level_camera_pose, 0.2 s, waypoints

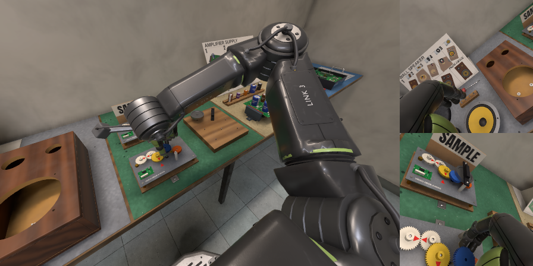R -117 355 318, 5 100 1, -17 0 99, 31, tips 15 25 124, 24 70 125, 6 72 125, -10 42 56, -22 42 51. L -414 79 -79, 0 100 0, 55 0 -84, 96, tips 15 12 123, 21 -106 124, 4 -106 125, -13 -107 122, -28 -104 102. Base. Head -33 42. Camera 433, 0 67 74, 100 0 0
R471589330505600501483500599031t500500500i500500500m500500500r500500500l500500500 L396520230500600500555500416096t500500500i500500500m500500500r500500500l500500500 B500500500 E500500

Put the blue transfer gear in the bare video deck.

R471589329507600503483498599016t500509498i499496499m500494499 E501500
